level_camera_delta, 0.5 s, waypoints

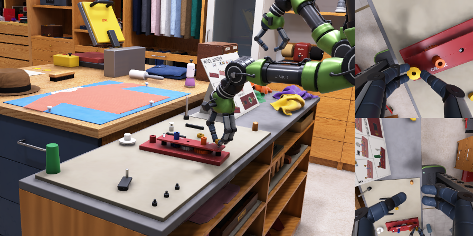R 384 156 1628, 5 100 -3, 88 -5 -47, 25, tips 0 -22 129, 12 21 131, -12 21 131. L 151 396 1203, 0 100 -3, -60 3 80, 19, tips 0 20 145, 12 -16 146, -12 -15 146. Base. Camera 480, 1 27 96, 100 -5 0

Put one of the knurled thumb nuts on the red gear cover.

R500500500500500500501t500500500i500500500m500499500 L500508499500545500485t500490497i500509497m500507497 B500500500
